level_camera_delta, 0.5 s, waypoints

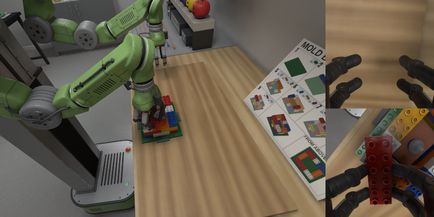R -79 445 377, 1 100 -1, 60 0 80, 24, tips 18 -20 145, 18 21 145, -18 21 146, -18 -20 145. L -55 434 758, 0 100 0, -16 0 99, 49, tips 19 33 146, 18 -33 147, -18 -33 147, -18 33 146. Base. Camera 1356, -7 72 69, 100 9 0

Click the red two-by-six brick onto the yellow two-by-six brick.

R466501580501578500485t500531484i500456472m500455472r500544473 L500500500500500500499t500499499i500500500m500500499r500501499 B500500500
